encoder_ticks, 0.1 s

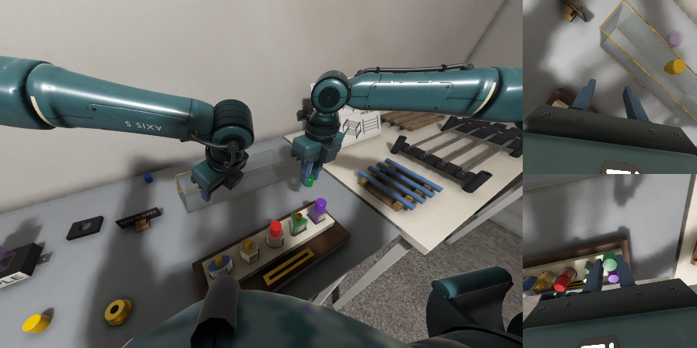R joints 114 48 -108 111 105 -85 40, 421 -200 155, 0 0 -100, 34 -94 0, 25. L joints 114 12 -106 106 -89 90 -45, 426 41 151, 31 28 -91, 69 -73 1, 50. Torso joints 412. Base. Camera 112 -15 460, 74 -14 -66, -18 -98 0
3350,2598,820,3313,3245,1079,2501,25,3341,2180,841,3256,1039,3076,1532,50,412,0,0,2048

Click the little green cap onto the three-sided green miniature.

3382,2588,828,3406,3275,1088,2599,0,3327,2256,818,3226,1018,3056,1449,50,412,0,0,2048
